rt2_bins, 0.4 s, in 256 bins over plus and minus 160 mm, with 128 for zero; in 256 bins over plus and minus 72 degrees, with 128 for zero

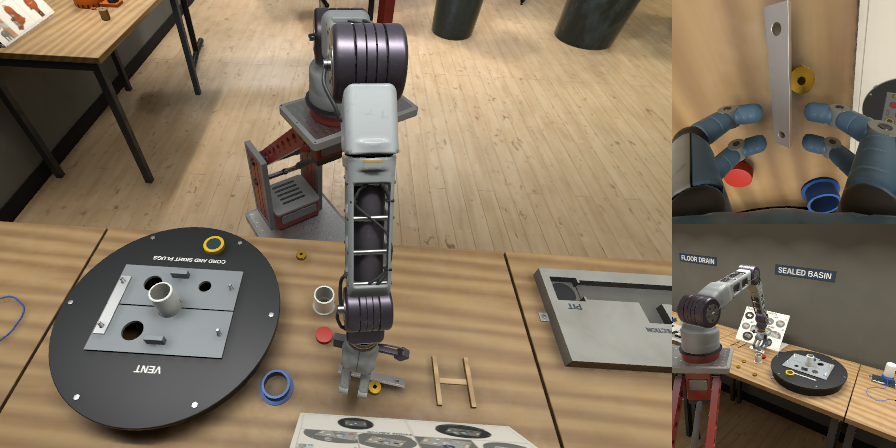R 754 -296 23, 5 -2 -100, 72 -69 5, 37, tips 18 -27 131, 18 27 130, -18 26 130, -18 -27 130. Base. Camera 968 -509 836, -55 36 -75, 52 85 3

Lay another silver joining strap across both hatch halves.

0 128 128 114 129 131 128 186 128 130 128 128 127 128 128 127 128 128 129 128 128 128 128
